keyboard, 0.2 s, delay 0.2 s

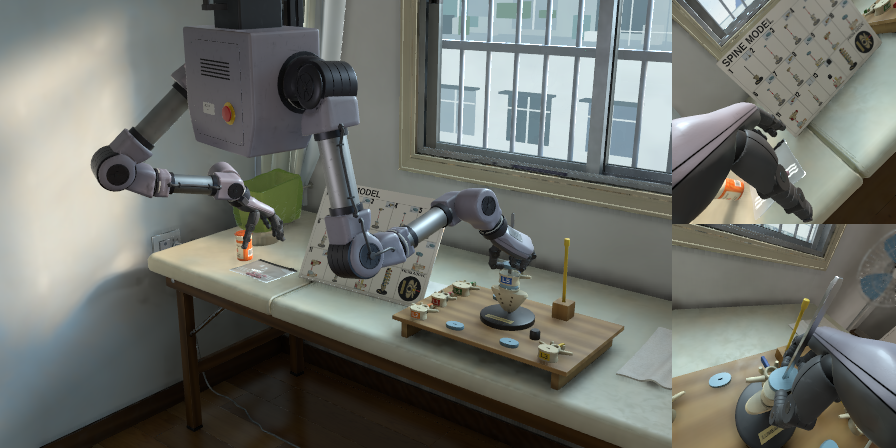R 403 682 1778, -3 95 33, 100 3 1, 17, tips 15 24 108, 23 67 109, 5 45 64, -12 42 57, -28 40 52. L -214 721 2130, 0 100 0, -79 0 -61, 96, tips 15 12 123, 26 -105 124, 5 -106 125, -16 -106 122, -40 -102 103. Base. Camera 866, 0 30 95, 100 1 0

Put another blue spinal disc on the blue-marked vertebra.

R> f1 x15
